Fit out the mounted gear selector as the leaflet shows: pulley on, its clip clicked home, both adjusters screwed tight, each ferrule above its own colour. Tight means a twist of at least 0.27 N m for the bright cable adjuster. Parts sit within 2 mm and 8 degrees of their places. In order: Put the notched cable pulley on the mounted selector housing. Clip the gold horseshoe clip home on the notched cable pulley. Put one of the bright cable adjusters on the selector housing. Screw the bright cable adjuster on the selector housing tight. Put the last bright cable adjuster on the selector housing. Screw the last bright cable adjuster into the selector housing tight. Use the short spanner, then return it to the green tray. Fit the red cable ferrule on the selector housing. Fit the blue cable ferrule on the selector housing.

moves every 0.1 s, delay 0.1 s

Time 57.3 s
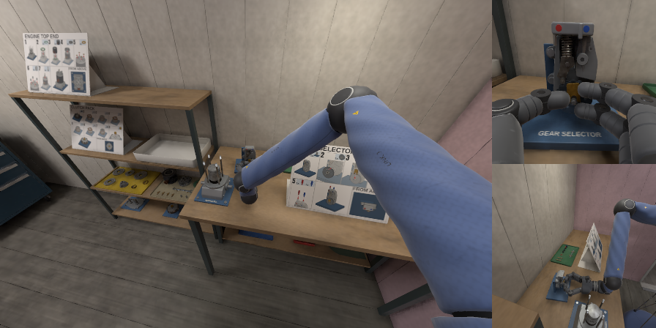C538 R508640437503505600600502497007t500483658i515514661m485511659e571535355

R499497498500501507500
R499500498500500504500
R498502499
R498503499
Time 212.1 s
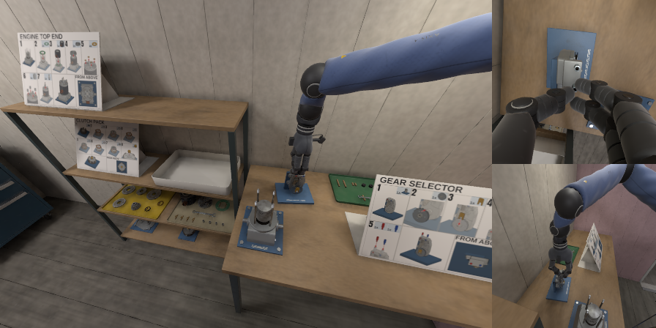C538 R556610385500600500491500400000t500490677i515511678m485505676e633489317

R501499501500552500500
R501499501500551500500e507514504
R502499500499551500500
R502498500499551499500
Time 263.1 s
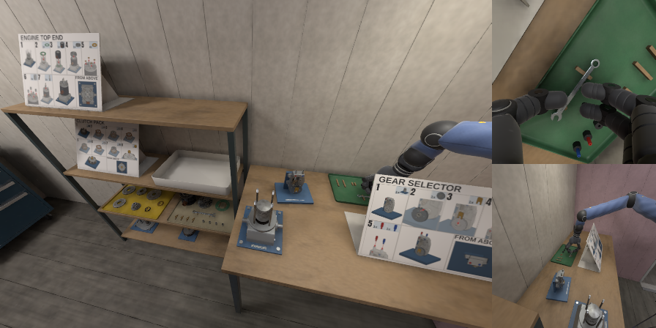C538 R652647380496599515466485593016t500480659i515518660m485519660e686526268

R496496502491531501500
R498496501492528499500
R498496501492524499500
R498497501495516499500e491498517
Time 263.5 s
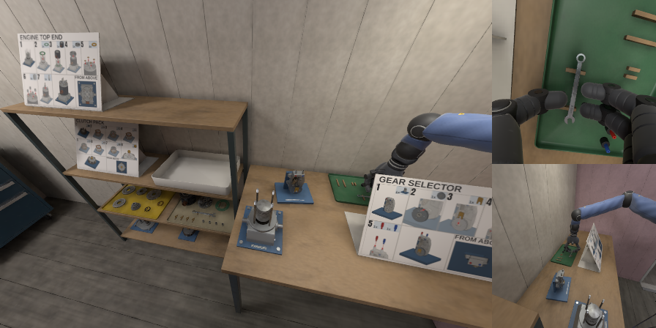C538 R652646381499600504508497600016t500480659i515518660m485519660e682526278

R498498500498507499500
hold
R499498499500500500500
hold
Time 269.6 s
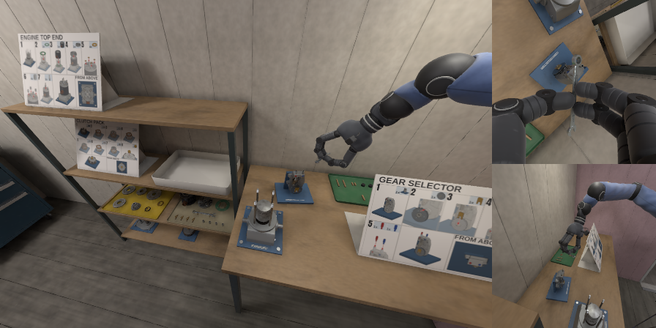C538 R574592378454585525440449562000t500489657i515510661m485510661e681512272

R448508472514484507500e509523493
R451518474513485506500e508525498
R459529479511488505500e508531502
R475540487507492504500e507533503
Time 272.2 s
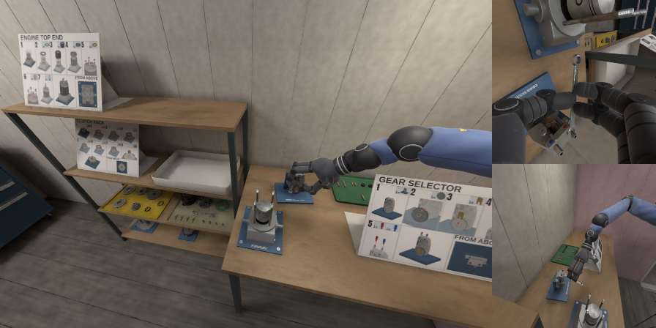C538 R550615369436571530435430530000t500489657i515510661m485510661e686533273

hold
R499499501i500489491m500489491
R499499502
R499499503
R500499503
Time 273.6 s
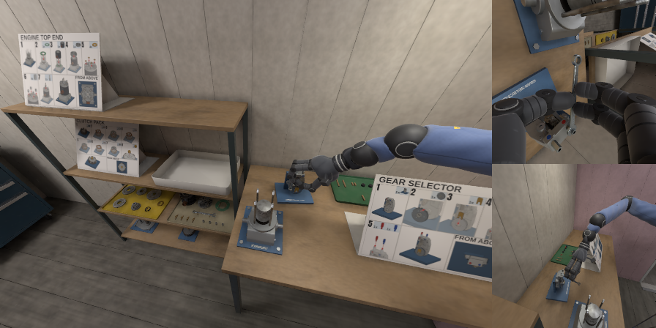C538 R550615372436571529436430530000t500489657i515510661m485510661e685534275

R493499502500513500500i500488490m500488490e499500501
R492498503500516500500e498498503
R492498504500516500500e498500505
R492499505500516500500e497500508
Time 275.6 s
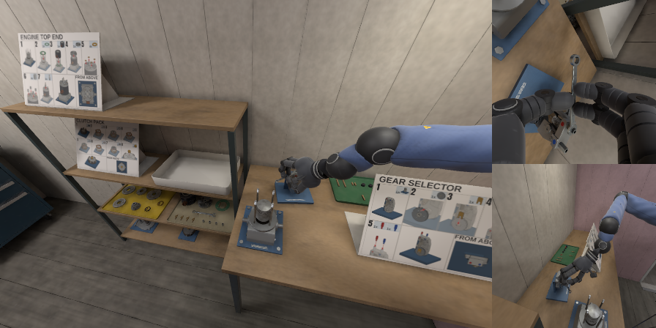C537 R544615378463571560463430560000t500488657i515509660m485510660e675527292

R502499497500493500500
R500499496500495500500
R497499495
R495499494500499500500e502499497
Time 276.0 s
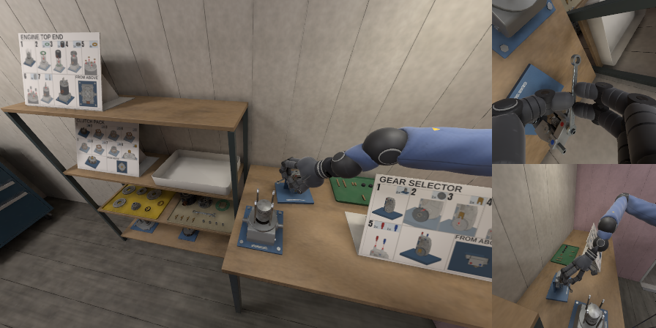C538 R545615377458571557458429557000t500488657i515509660m485510660e678529287

R494499493
R493498491
R492499490
hold
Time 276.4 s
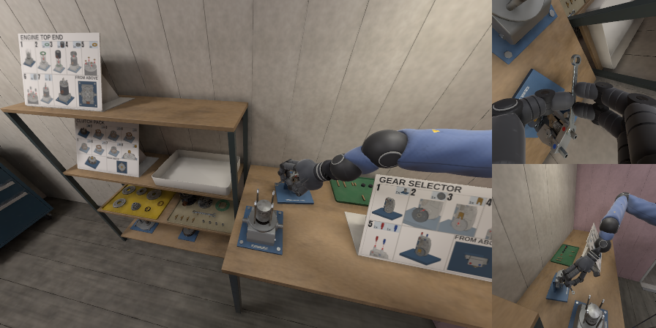C538 R543615374458571557458429557000t500488657i515509660m485510660e678529288

R497499497
hold
hold
R501486501499500500500
R505474503497501499500
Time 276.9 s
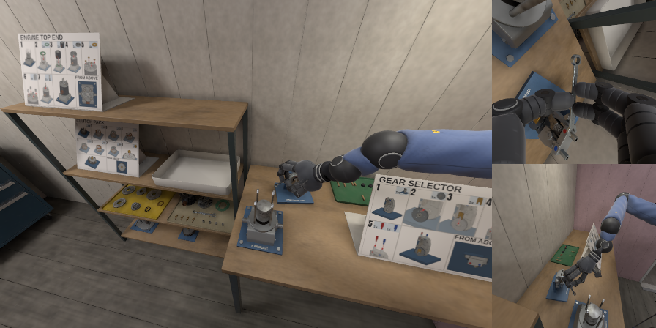C538 R542615373458571557458430557000t500488657i515509660m485510660e677528288

R519468510491504498500e498468490
R534469517485507496500e496464490
R546471522482510495500e494465491
R550478522482511495500e493473495
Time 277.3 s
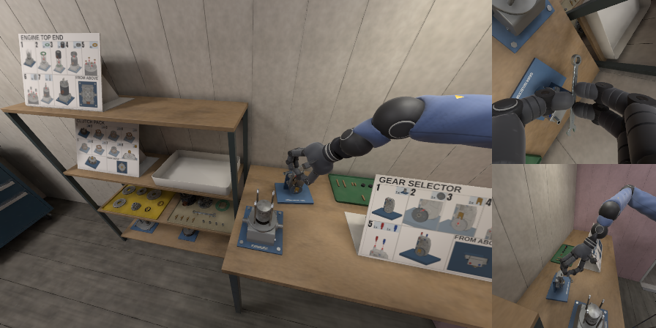C537 R553603378464580548460440570000t500488657i515510660m485510660e676517285

R554487520483512496500e496480495
R556499516484513497500
R557507513486514497500
R556512512488514497500e501502499
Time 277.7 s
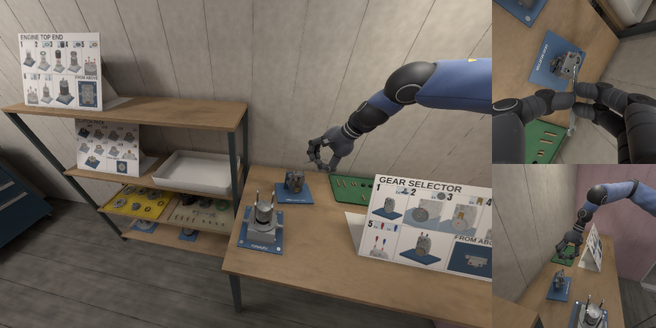C538 R576600385475591533472460587000t500488657i515510660m485510660e675508282

R556515511489514497500e499500501
R555516510489513496500
R555517508490513496500
R555519506490513496500
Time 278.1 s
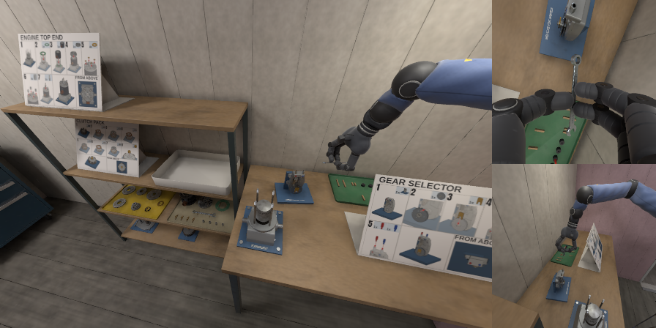C538 R600606390483596522489476596000t500488657i515510660m485510660e675509282

R554521501491512495500e500506504
R553524497492511495500e500505503
R549526493493510495500e502509502
R547529489493509495500e504512500
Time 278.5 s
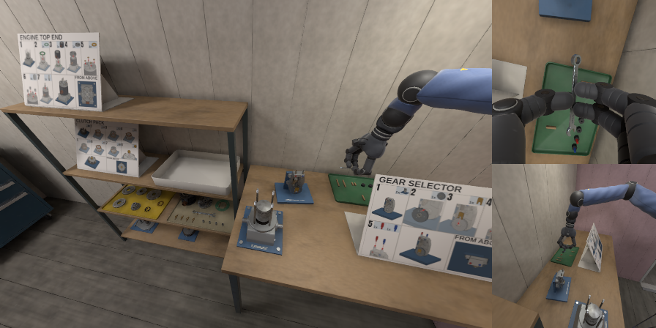C538 R623616390491599512505489599000t500488657i515510660m485510660e675511283

R545531486494507495500e505514499
R543532484495506496500e506514497
R540532484495506496500
R535531485496505496500
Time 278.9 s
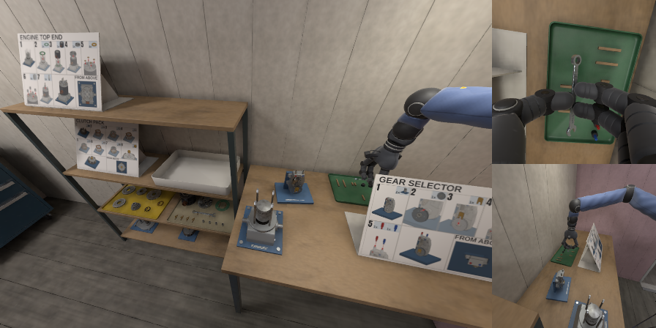C538 R642629384496600504515497599000t500488657i515510660m485510660e678516281

R524530489497503497500
R512527493498502498500
R504524496
R501521497e500511505
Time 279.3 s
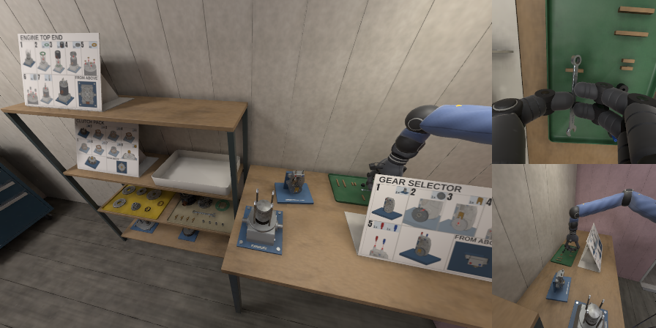C538 R651642380499600499519501598000t500488657i515510660m485510660e680523281

R500512498
hold
hold
hold
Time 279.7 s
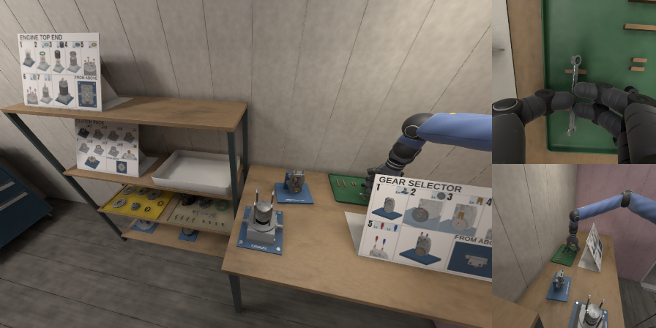C538 R652647380500600500519500598000t500488657i515510660m485510660e680525282

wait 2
R498503500
R498507501
R498507501
R498505500501499500500
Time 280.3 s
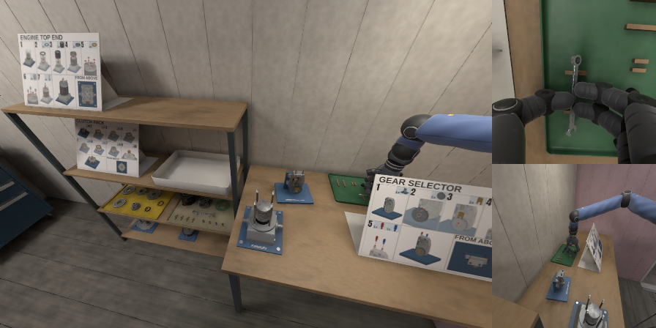C538 R652649380500600500519500598000t500488657i515510660m485510660e680526282

R498504499
R499503499
hold
hold
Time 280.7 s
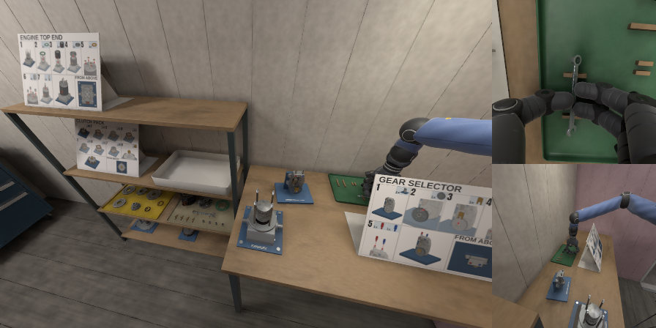C538 R652651380500600500518500598000t500488657i515510660m485510660e680527282

hold
Rt500504500i500491493m500491493
Rt500501500i500497498m500497498
Rt500499500i500501500m500501500
Rt500497500i500502500m500502500
Rt500496500i500504500m500504500
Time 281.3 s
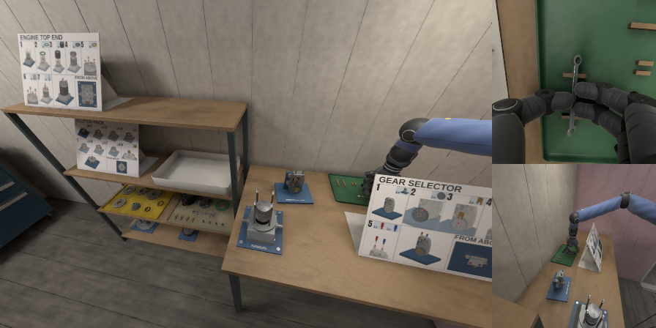C538 R652651380500600500518500598000t500488657i515510661m485510660e680527282

Rt500495500i500505500m500505500
Rt500495501i500507500m500507500
Rm500505500
hold
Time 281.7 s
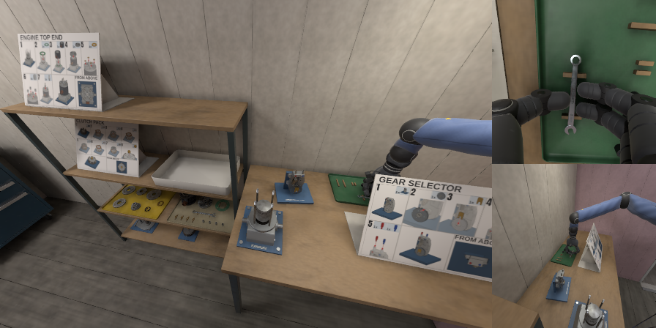C538 R652652380500600500518500598009t500483657i515515660m485515660e680527282

Rt500499501
hold
R499492500
R499485501
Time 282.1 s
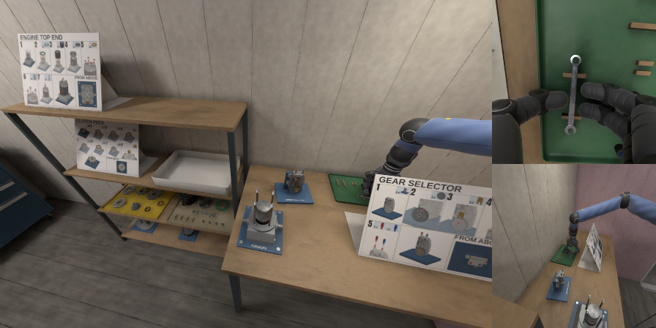C538 R652651380500600500518500598015t500481658i515518660m485518660e680527282

R500476505e496490503
R501470508e494486505
R502469510
R502473509
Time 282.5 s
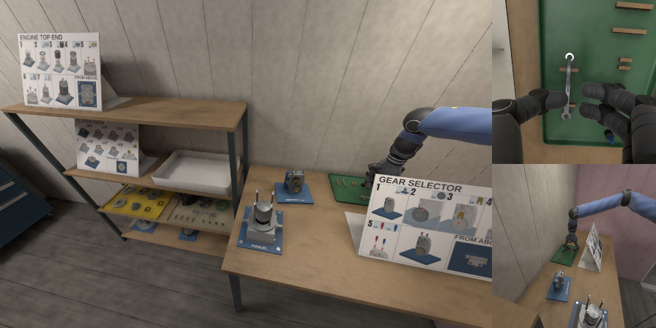C538 R652641383500600501518499598015t500481658i515518661m485518660e679523282

R501483506
hold
R499498499
hold
hold
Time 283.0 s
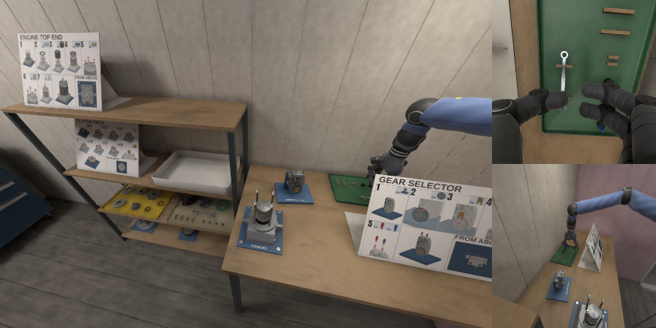C538 R653636385500600500518500598015t500481658i515518661m485518660e678520283

hold
hold
R498498500
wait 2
R499498499
hold
Rt500497503i500503502m500503502
Rt500485513i500518513m500518513
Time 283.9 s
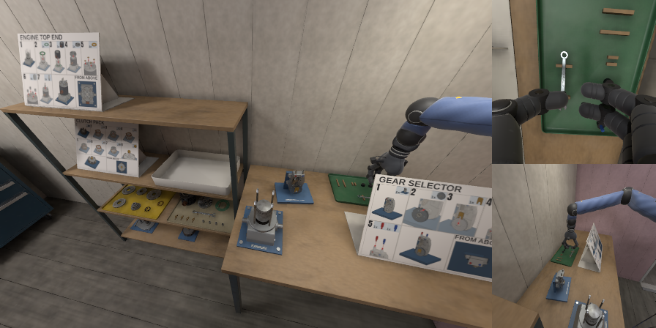C538 R653636385500600500518500598015t500481658i515518661m485518660e678520283

Rt500457522i500544521m500544521
Rt500439516i500560516m500560516
Rt500444505i500554505m500554505
Rt500468498
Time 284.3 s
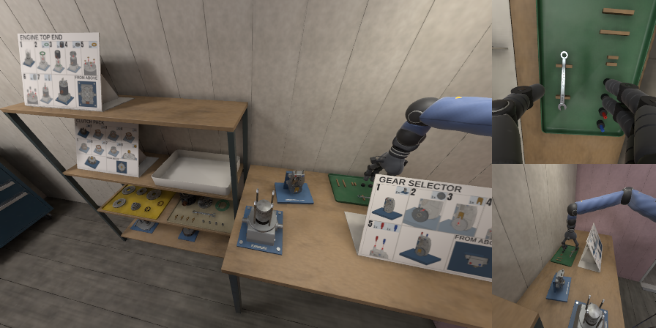C538 R653636385500600500518500598112t500432681i515567682m485567682e678520283

Rt500485497i500515497m500515497
hold
Rt500497499
Rt500508500i500492500m500491500
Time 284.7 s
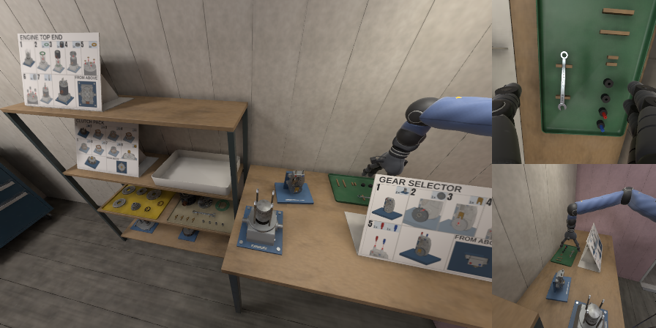C538 R653636385500600500518500598152t500409677i515590678m485590678e678520283

Rt500511500i500488500m500488500
Rt500511499m500489499
Rt500509499i500491499m500490499
R500498500t500507499i500490499m500489499
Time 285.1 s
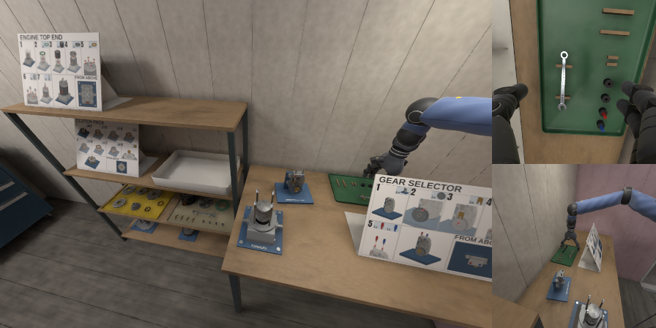C538 R653636385500600500518500598136t500420677i515579679m485578678e678520283

R500497500501500501500t500506500i500489500m500488500
R500497500t500506500i500489500m500487500
R501498499501500501500t500507500i500488500m500487500
R501497500501499502500t500507500i500489500m500487500
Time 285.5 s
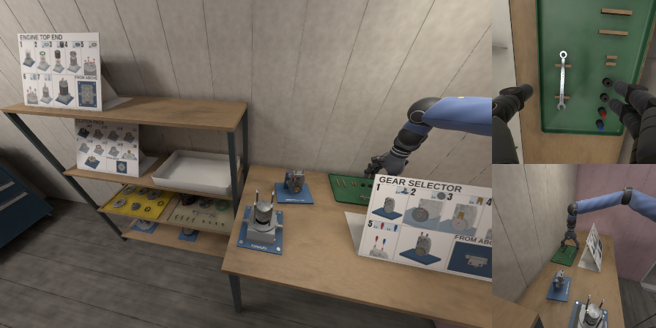C538 R653636386499600501518499598114t500428677i515566678m485563678e678520283

R501497500501499502500t500508500i500488500m500487500
R502497501502499502500t500508500i500488500m500487500
R502497501502499502500t500509500i500488500m500488500
R502497501502499502500t500509500i500488500m500488500
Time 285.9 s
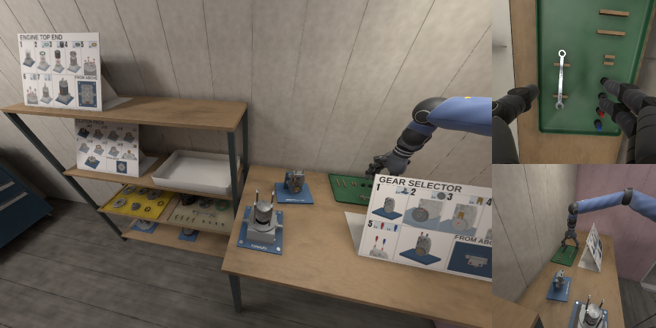C538 R654635386495600503517498599090t500438677i515552678m485548678e679521281

R502497501502499502500t500510500i500488500m500488500
R503497501502499503500t500510500i500488500m500488500
R504497501503499503500t500511500i500488500m500488500
R504497502503499503500t500512500i500488500m500488500
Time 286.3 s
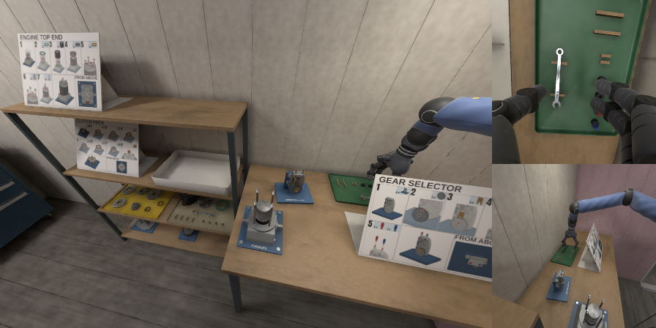C538 R656634387492599506516496599065t500449677i515538678m485534678e681522278

R503497502503499504500t500512500i500488500m500489500
R503497503504499504500t500512500i500488500m500489500
R505497502504499504500t500512500i500489500m500495500
R505496502504499504500t500512500i500494500m500495500
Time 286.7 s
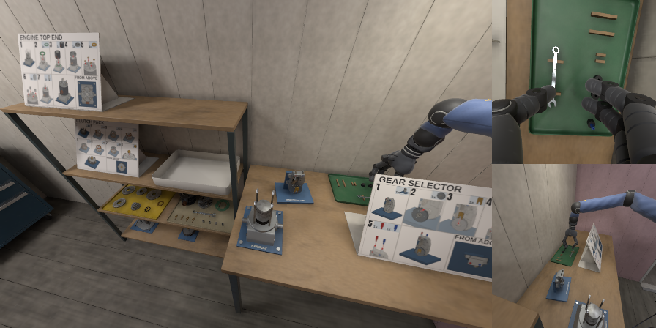C538 R658634388486599510514492599037t500463677i515524678m485521678e683524274

R505497502504499504500t500512500i500496500
R505498502504498504500i500499500m500500501
R505499503504498505500t500503499i500495499m500496499e504506493
R505499503504498505500t500503500i500499500m500499500
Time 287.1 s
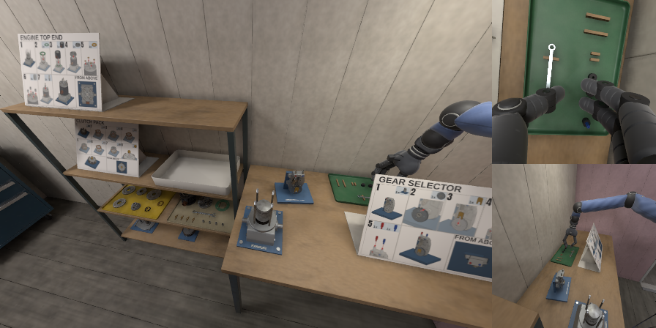C538 R660634390480597515513487598021t500476677i515519678m485519678e686526270

R506499503504499504500t500504499i500497499m500497499
R506499502505499504500t500510497i500494498m500494498
R505500502505498505500t500501500i500500499m500499500
R505501502505498505500t500504499i500497499m500497499
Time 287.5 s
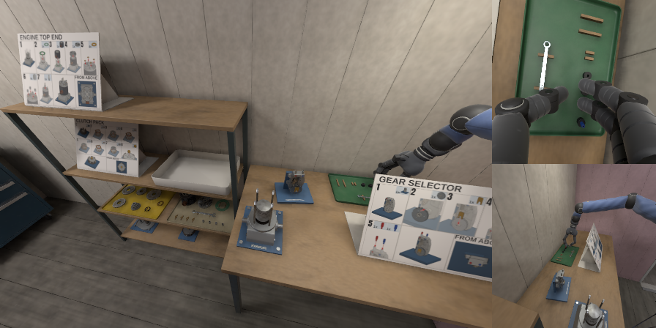C538 R663634391473594520511482598010t500482675i515514677m485515677e687528267

R505501504505499505500t500498502i500504501m500504501
R506501503505499505500t500499501
R505501503505498505500
R505501502504499504500i500502501
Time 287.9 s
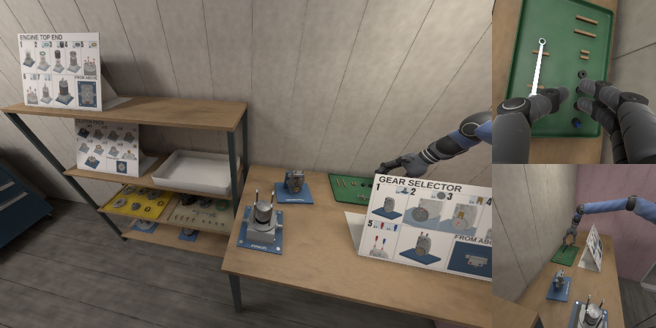C538 R665635393466590525511477597013t500481676i515517677m485517677e689532263

R505501502504499504500
R506502502505499504500
R506503502505499504500
R505502502504499504500
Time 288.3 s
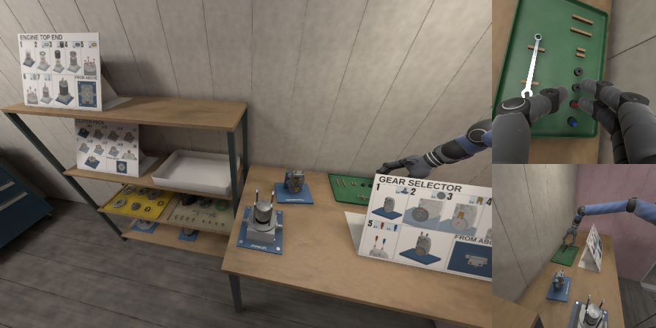C538 R668637395460586530510472595015t500481676i515518678m485518678e691536260

R504502503504499503500
R503502502504499503500
R503502502504499503500
R503502501503499503500
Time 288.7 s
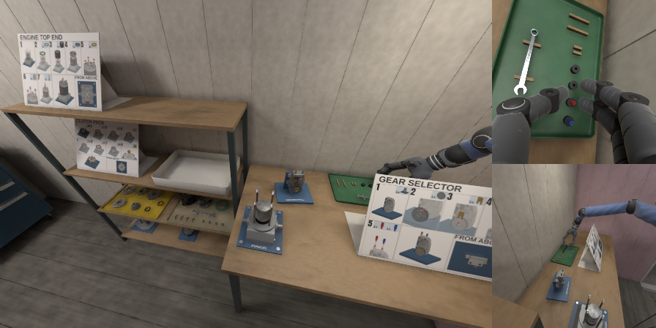C538 R670638396455583534510467594015t500481676i515518678m485518678e692539259

R503502501503499503500
R502502501503499502500
R502501501502500502500
R501500501502500502500
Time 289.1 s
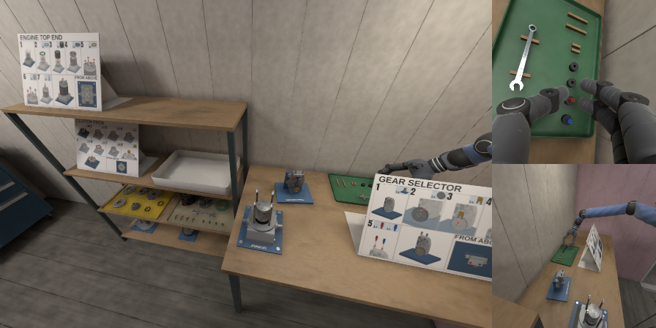C538 R671640397451579536510464593015t500481676i515518678m485518678e692542258

R500500501
R500500500501500501500
hold
R499499499501500500500
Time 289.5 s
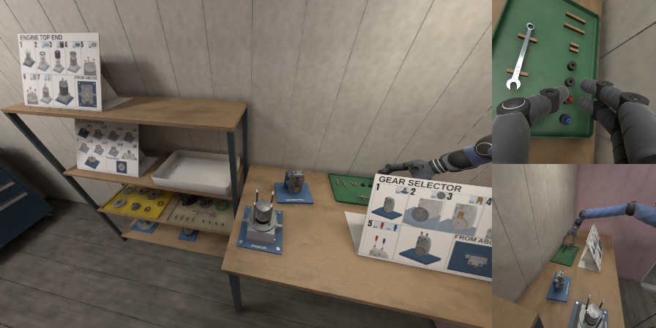C538 R672640398450578537511463592015t500481676i515518678m485518678e692543258

hold
R499498499
hold
hold
R498505501e498502507
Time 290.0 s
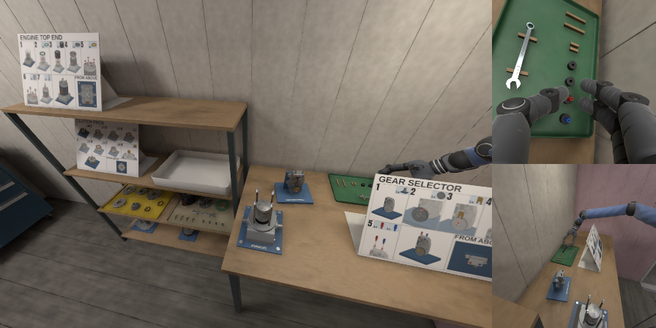C538 R672640398450578538511462592015t500481676i515518678m485518678e693543257

R498512503e496505511
R498514502e498507509
R499510500
hold
